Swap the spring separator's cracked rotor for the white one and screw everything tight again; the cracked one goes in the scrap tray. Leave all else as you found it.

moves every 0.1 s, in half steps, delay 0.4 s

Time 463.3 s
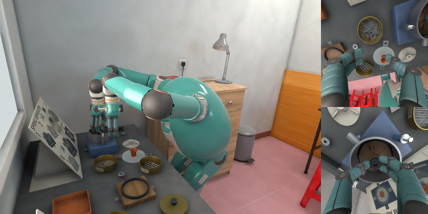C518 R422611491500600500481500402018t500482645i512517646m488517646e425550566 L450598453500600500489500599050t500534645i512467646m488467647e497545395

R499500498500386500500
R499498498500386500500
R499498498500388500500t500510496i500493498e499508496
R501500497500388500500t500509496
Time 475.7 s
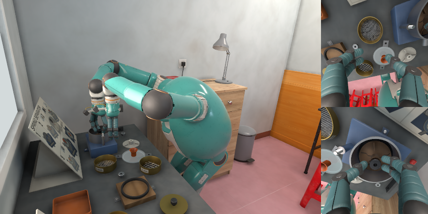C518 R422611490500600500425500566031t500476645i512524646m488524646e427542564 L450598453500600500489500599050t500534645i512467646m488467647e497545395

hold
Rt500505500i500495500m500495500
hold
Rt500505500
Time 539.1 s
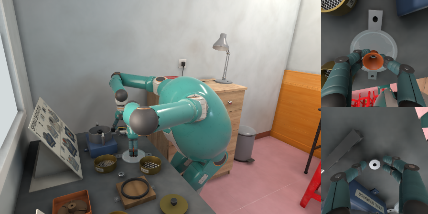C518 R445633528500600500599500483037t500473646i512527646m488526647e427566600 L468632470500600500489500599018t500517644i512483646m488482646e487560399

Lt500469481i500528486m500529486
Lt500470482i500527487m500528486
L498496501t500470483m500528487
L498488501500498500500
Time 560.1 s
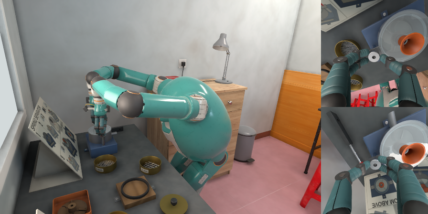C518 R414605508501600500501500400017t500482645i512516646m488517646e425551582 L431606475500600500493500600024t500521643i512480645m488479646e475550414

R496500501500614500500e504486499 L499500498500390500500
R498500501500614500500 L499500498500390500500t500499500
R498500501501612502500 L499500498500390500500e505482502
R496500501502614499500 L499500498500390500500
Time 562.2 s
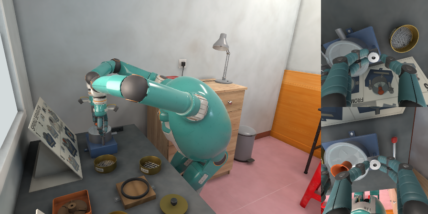C518 R413605507500600500466500594019t500481645i512516646m488518646e427541581 L431606474500600500507500400026t500522645i512478646m488480646e478538416

R502500499500392500500 L498498501500608500500t500465478i500526487m500529486
R501500502498388501500t500499500 L499498503500612500500t500469482i500522490m500526488
R499502503500388500500e496514508 L499498503500614500500t500470484i500521491
R501500502500388500500 L499498503500614500500t500467481i500524489m500528487
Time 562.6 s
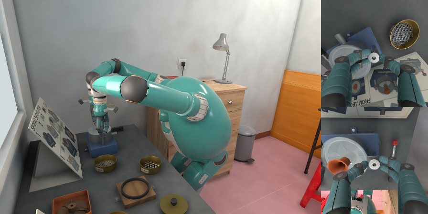C518 R414605508500600500445500584027t500477646i512520646m488522646e428541581 L431606474500600500484500401016t500518643i512485644m488484645e478538416

R503500501500386500500 L499498504500612500500t500466479i500525488m500529486
R501500502500386500500e497512503 L499498504500612500500t500466480
R499500503500388500500 L499498504500614500500t500467481i500524489e496512499
R499498503500388500500 L501498504500614500500t500468481m500528487
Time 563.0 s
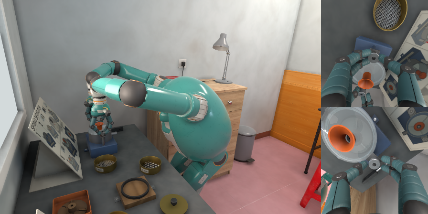C518 R414605508500600500401500517031t500475646i512524646m488523646e427544582 L431606474500600500417500445016t500517643i512485645m488484645e477542415

R499500503500388500500 L501498504500614500500
R498502501500388500500 L503498503500614500500t500469482i500523489m500527487
R500500500500386500500e497510499 L503498503501612502500e499506498
R500500500500386500500 L503498503501612502500
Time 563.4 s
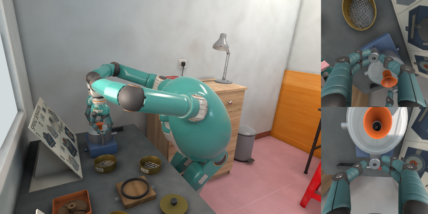C518 R414605508500600500421500438031t500475646i512524647m488523646e426547582 L430606474500600500403500524015t500517643i512485645m488484645e476546415

R499498498500386500500 L503498503500614500500t500470484i500522490m500526488
R499500498500386500500e497512497 L505498502500614500500
R500500500500388500500 L504498501500614500500
R500500500500388500500 L504498501500614500500
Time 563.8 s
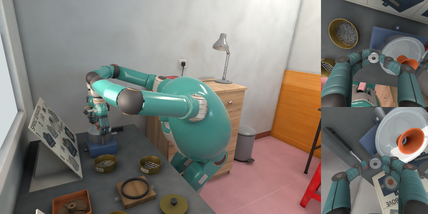C518 R413605508500600500493500400031t500475646i512524646m488523646e425550582 L430606475500600500452500588015t500517643i512485645m488484645e475548414

R499500498500388500500e499508496 L504498501499614498500t500471484i500521490m500525488e497510499
R499500498500388500500 L504500499499612498500
R499498498500386500500 L504498499502612499500t500472486i500521491m500525489
R500500500500386500500e497508499 L501498497502614499500
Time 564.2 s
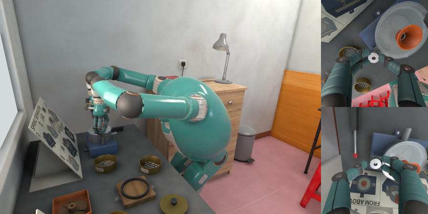C518 R413605508500600500569500427031t500475646i512524646m488523646e424553582 L431606475499600500533500594016t500517643i512485645m488484645e475552414

R502500499500388500500 L501500497500614500500
R502500499500388500500 L501500497500612500500t500475487i500518492m500522490
R501502497500386500500e500508500 L499500498500612500500t500480491i500514495m500518493e496508501
R499500498498394501500 L499500498499604498500t500484493i500511496m500516494
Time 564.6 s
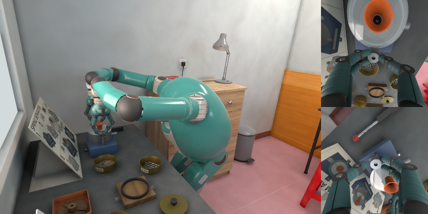C518 R413605508500600500600500502031t500475646i512524646m488523646e424555581 L431606475500600500592500539016t500517644i512485645m488483646e474554413

R502498499500434500500 L499500498500566500500m500515494
R500500500500476500500 L500500500500526500500
Lt500484493
Li500511496
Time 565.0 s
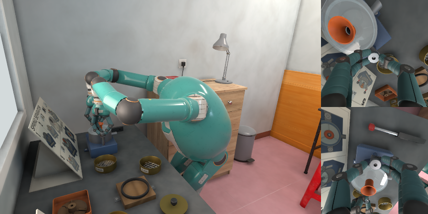C518 R413605508500600500566500575031t500475646i512524646m488523646e423557581 L431606474500600500591500459016t500517644i512485645m488483646e474557413

Rt500505500i500496500m500497500 Lt500488495i500508497m500511496
Ri500495500m500496500 Lt500496499i500503499m500504499
Rt500505500m500496500 Lt500501500i500499500m500499500
Rt500504500i500495500m500496500 Lt500502500i500498500m500498500
R500500500500508500500t500504499i500498500m500498500 L500500500500492500500t500503500i500497500m500497500
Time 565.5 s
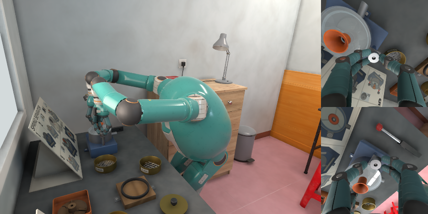C518 R413605508500600500550500587031t500475646i512524646m488523646e423558581 L431606474500600500581500441017t500518644i512484645m488483646e474558413

R500500500500546500500t500512495i500492497m500491497 L500500500500454500500i500497500m500497500
R500500500500588500500t500517492i500488495m500487495 L500500500500414500500
R501500502500608500500t500517493i500488495m500486495e503486501 L501500502500392500500i500497500m500498500e502482499
R501498502500612500500i500488496 L501500502500388500500t500502500m500498500
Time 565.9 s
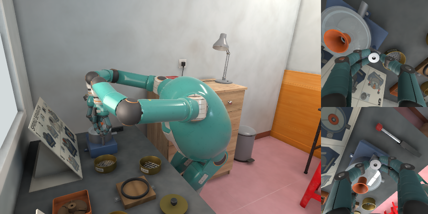C518 R413605508500600500550500587022t500480646i512519647m488520646e423558581 L431606474500600500581500441021t500520645i512483646m488481646e474558413

R500498500500614500500 L500498500500386500500t500502501i500497501
R500500500500614500500e500490500 L500500500500386500500t500502501
R500500500500612500500t500517493i500488496m500486495 L500500500500388500500m500499501
R500500500500612500500t500518492i500486495m500484495e503486501 L498500501500388500500t500501500m500499500e503494501
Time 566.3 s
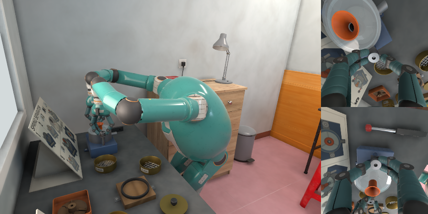C518 R413605508500600500587500549017t500483644i512517646m488519646e423557581 L431606475500600500600500491025t500522645i512480646m488479646e474556413

R500500500500614500500t500520491i500484494m500483494 L498502501500386500500i500499500e503490501
R499498498500614500500 L498500501500386500500
R499498498500614500500i500485494e503488503 L500498500500388500500
R499500498500612500500t500519492i500486495m500484494 L498498501500388500500
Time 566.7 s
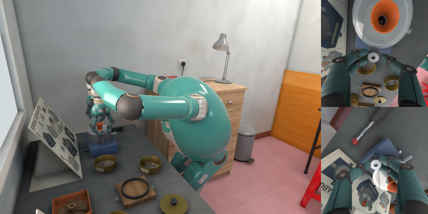C518 R413605508500600500595500469017t500483645i512517646m488519646e424554582 L431606475500600500574500567030t500524645i512477646m488477646e474553413

R499500498501612502500e504482501 L497502499500388500500
R497500499501614502500t500518492i500487495m500485494 L497502499500388500500
R497498499500614500500t500517493i500488496m500486495 L499500498500386500500e505480502
R497500499500614500500 L499500498500386500500
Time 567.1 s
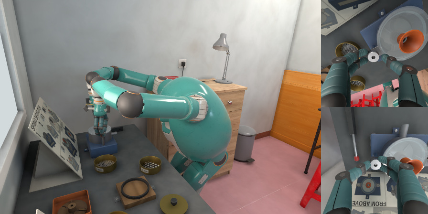C518 R414605509501600500540500409017t500483645i512516646m488518646e424552582 L431606475500600500500500600031t500525645i512476647m488477646e475551414

R497500499501614502500m500487495 L497500499500386500500
R497500499501612502500t500516493i500489496e504484501 L497500499500388500500
R496500501500614500500m500488496 L499500498500388500500
R496500501500614500500i500490496 L500500500500388500500
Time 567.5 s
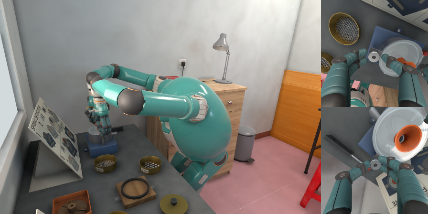C518 R414605508501600500460500408017t500483645i512516646m488518646e425549582 L431606475500600500426500567031t500525645i512476647m488476646e475548414

R496500501501614502500t500515494e506482498 L500502500500386500500e504480505
R496500501501612502500 L500500500500386500500
R496500501500612500500 L501498497500388500500
R497500503500614500500e505484496 L501500497500388500500
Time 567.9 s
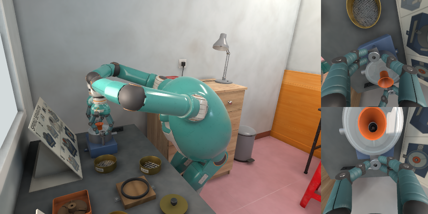C518 R414605508500600500405500468017t500483645i512516646m488518646e426547582 L430606474500600500400500491031t500525645i512476647m488476646e476545415

R497500503500614500500 L502500499500388500500
R499500503502606499500 L503500501500394500500
R499500503502568499500i500491497 L501498502500432500500e504484505
Rm500489496
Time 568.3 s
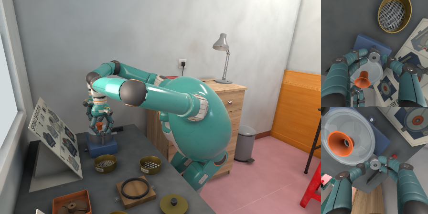C518 R414605507500600500412500548017t500483645i512516646m488518646e427544581 L431606474500600500440500420031t500525645i512476647m488476646e477541416

Rt500515494 L500500500
hold
Rt500511496i500493498m500492497 Lt500496500i500504500m500503500
Rt500504499i500498499m500497499 L500500500500500500500i500505500m500504500
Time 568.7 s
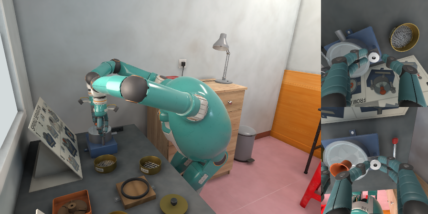C518 R414605507500600500464500593017t500483645i512516646m488518646e427541581 L431606474500600500506500400031t500525645i512476647m488476646e478538417

Rt500499500i500501500m500501500 Lt500495500
R501500502500500500500t500498500i500502500m500502500 Lt500496500i500505500m500504500
R501500502500492500500t500497500i500503500m500503500 L501500502500508500500t500499500i500501500m500500501
R501500502500454500500t500497500i500504500m500504500 L501500502500546500500t500490497i500508498m500508498
R501500502500412500500t500497500m500503500e498506501 L498500501500588500500t500478490i500517493m500517494
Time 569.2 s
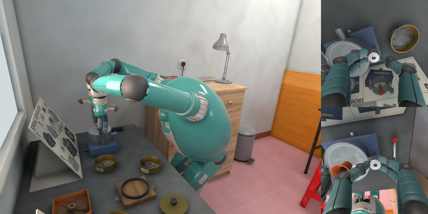C518 R414605507500600500466500594018t500482645i512516646m488518646e427541581 L431606474500600500507500400026t500522645i512479647m488478646e478537417

R501502502500392500500t500498499m500501500 L498500501500608500500t500470484i500523490m500523490
R501500502500388500500t500498500i500502500m500501500 L496500501500612500500t500474487i500518492m500519492
R501500502500386500500i500502500 L497498503500614500500t500477489i500517494m500518493e494514500
R501500502500386500500 L498498505500614500500t500479490i500515494m500517493
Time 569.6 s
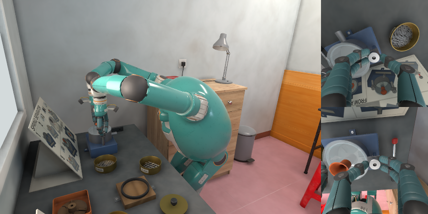C518 R414605508500600500454500589025t500478646i512519646m488521646e427542581 L431606474500600500493500400021t500520645i512482646m488481647e478538416

R501500502500388500500e498510505 L499498504500612500500t500480491i500514495m500516494
R498500501500388500500i500501500 L499498504500612500500m500515495
R499500503500388500500 L500500506500614500500t500481492i500513495
R501500502500386500500e496514501 L502500506500614500500t500482492m500514495
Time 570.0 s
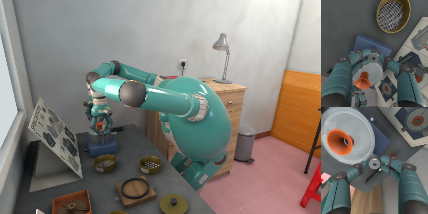C518 R414605508500600500404500527029t500476645i512522646m488523646e426545582 L431606474500600500423500436016t500517644i512485646m488483646e477542415

R500500500500386500500 L502498506500614500500t500482493i500512496
R498500501500388500500e498510501 L504500505500614500500t500483493m500513495e497508499
R498500501499388498500 L504500505500614500500
R500500500500386500500 L503500503500614500500t500484494i500511496m500512496
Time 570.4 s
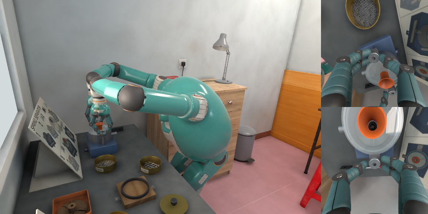C518 R414605508500600500415500447030t500476646i512523646m488523646e425548582 L430606474500600499401500514016t500517645i512485646m488483646e476546415

R500500500500386500500e497510499 L505500502501614497500t500485494
R500500500500388500500 L505500502499612498500i500510496m500511496
R500500500500388500500 L505500502500612500500t500486494
R499500498500386500500e498510501 L504500501500614500500t500487495i500509497m500510497
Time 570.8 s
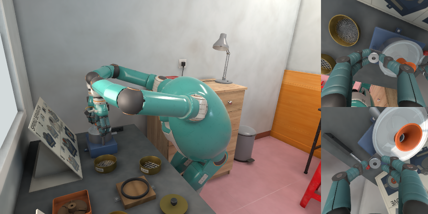C518 R413605508500600500482500402031t500476646i512523646m488523646e425550582 L430606475499600499444500583017t500518645i512484646m488483646e475548414

R499498498500386500500 L504500499500614500500
R499498498500388500500 L504500499500614500500e498506501
R499500498500388500500 L504500499499614498500m500511496
R499500498500388500500e499506498 L503500497499614498500
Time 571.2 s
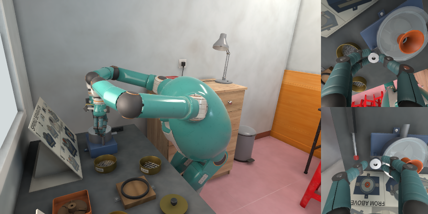C518 R413605508500600500561500420031t500476646i512524646m488523646e424553582 L431606475499600500523500597017t500518645i512484646m488482646e474552414

R500500500500386500500 L501500497500612500500
R502500499500386500500 L501500497500612500500
R501500497500388500500e499506496 L499500498500612500500
R501500497498394501500 L499500498500606500500
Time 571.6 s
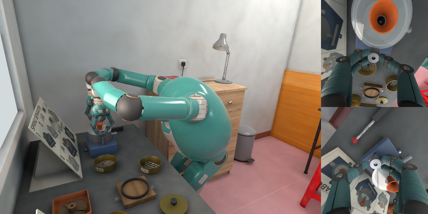C518 R413605508500600500600500491031t500476646i512524646m488523646e424556581 L431606475500600500588500548017t500518645i512484646m488482646e474554413

R502500499498434501500 L499500498500568500500
R500502500500476500500
hold
R500500500
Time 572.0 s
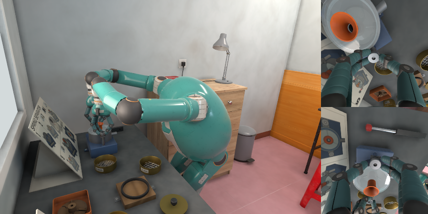C518 R413605508500600500573499568031t500476646i512524646m488523646e423557581 L431606474500600500595500468017t500518645i512484646m488482646e474557413

Rt500504500i500496500m500497500 Lt500491497i500507498m500507498
R500500500500500500500t500505500m500496500 Lt500497499i500502499m500503499
Rt500505500i500496500 Lt500501500i500499500m500499500
Rt500504500i500496500m500496500 Lt500502500i500498500m500498500
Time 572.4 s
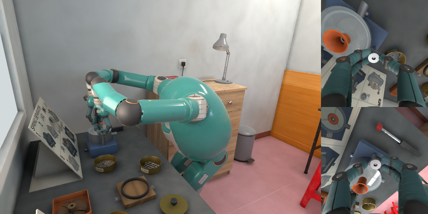C518 R413605508500600500550500587031t500476646i512524646m488523646e423558581 L431606474500600500581500442017t500518645i512484646m488482646e474558413

R498500501500508500500t500507498i500496499m500496499 L500500500500494500500t500503500i500497500m500497500
R498500501500546500500t500519491i500486495m500486495 L500500500500456500500t500504500i500496500m500496500e501488502
R499500503500588500500t500523489i500483493m500482493 L501500502500412500500t500504500i500494500m500496500
R499500503500608500500t500519491i500486495m500484494e501486504 L501498502500392500500i500496500
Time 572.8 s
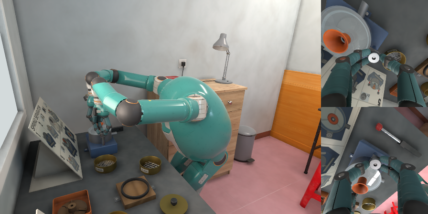C518 R413605508500600500550500587023t500480646i512520646m488520646e423558581 L431606474500600500581500442020t500519645i512483646m488481647e474558413

R501498502500612500500 L501500502500388500500
R501498502500614500500t500517493i500489496m500485495 L500500500500386500500i500499500
R500498500500614500500 L500500500500386500500e503484501
R500498500500612500500t500516493m500486495 L500500500500388500500
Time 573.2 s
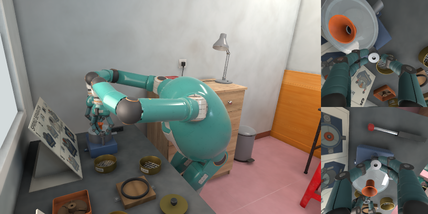C518 R413606508500600500582500558017t500483644i512516645m488519646e423558581 L431606475500600500598500481029t500524645i512478646m488477647e474556413

R500500500500612500500 L499500503500388500500
R500500500500614500500t500517492i500487495m500484494e503490501 L499504503500388500500e497500503
R500498500500614500500t500519492i500486495m500483494e502488499 L498500501500386500500e503484503
R499498498500612500500t500521490i500485494m500482493 L497498499500386500500
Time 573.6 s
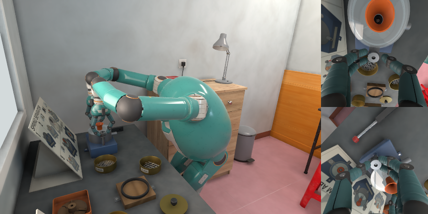C518 R413605508500600500598500478017t500483645i512517646m488519646e424555582 L431606475500600500580500559031t500524645i512477646m488476647e474554413

R499498498500614500500e503488503 L497498499500386500500
R499500498500614500500t500520491 L497498499501388502500
R497500499501614502500 L499502498500388500500
R497500499501614502500t500519492i500486495m500483494e503486497 L499502498500388500500
